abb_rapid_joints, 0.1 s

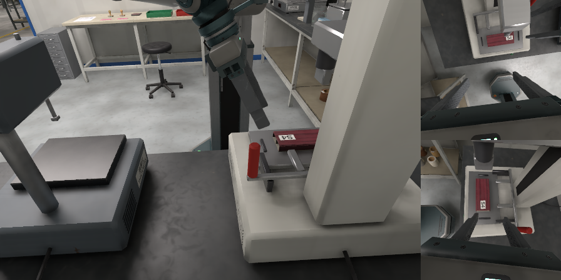R joints 86 22 -90 71 -79 63 145, 756 -21 216, 11 46 -88, 98 -18 3, 73. L joints 102 36 -87 101 -79 98 -114, 601 174 366, 0 0 -100, 0 -100 0, 128. Torso joints 784. Camera 1208 -134 474, -81 1 -58, 4 100 -4
T_ROB_R: MoveAbsJ [85.6,22.2,-90.0,71.1,-79.3,62.6,145.1], vmax, fine, tool0;
T_ROB_R: g_MoveTo 73.2;
T_ROB_L: MoveAbsJ [101.8,35.9,-87.1,100.6,-78.9,97.7,-114.3], vmax, fine, tool0;
T_ROB_L: g_MoveTo 128.0;
Set_torso [783.6];

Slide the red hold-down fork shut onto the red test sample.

T_ROB_R: MoveAbsJ [83.4,25.7,-85.6,65.4,-76.3,58.4,142.8], vmax, fine, tool0;
T_ROB_L: MoveAbsJ [101.8,35.9,-87.2,100.5,-79.0,97.7,-114.4], vmax, fine, tool0;
